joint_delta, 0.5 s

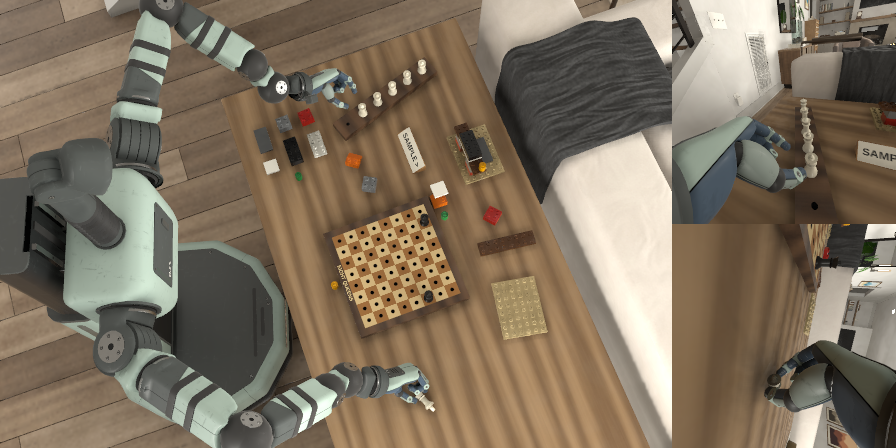R joints 108 40 33 98 9 35 -100, 611 -290 15, 43 -51 -74, 76 65 0, 9, tips 13 25 104, 13 55 105, 5 37 63, -8 34 55. L joints 146 75 7 120 18 43 2, 507 398 77, 59 -33 -74, -50 -87 -1, 18, tips 13 -18 104, 13 -60 106, 6 -37 63, -9 -34 55. Torso joints 587. Base. Camera 595 -526 1868, -7 32 -94, 99 -5 -9

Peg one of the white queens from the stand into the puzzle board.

R500500500500500500500491t501511497i501489497m500500497r500500497 L500500500500500500500499t500501500i500500500m500500500r500500500 B500500500
